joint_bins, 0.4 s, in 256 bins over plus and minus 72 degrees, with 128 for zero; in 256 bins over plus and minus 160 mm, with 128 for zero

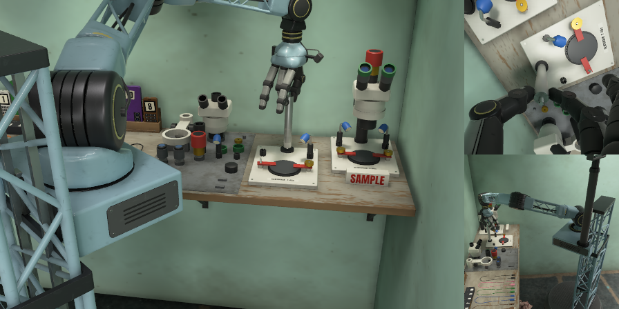R joints -46 71 -66 69 -117 -76 -25, 868 233 194, 0 0 -100, -99 -16 0, 18, tips 0 -22 176, 30 101 172, 0 19 177, -30 102 173. Torso joints 603. Base. Camera -305 -753 717, 62 66 -43, 73 -69 -1

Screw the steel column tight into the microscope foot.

127 132 122 127 134 124 192 6 128 128 128 128 125 130 128 128 128 128 124 129 128 128 128 128
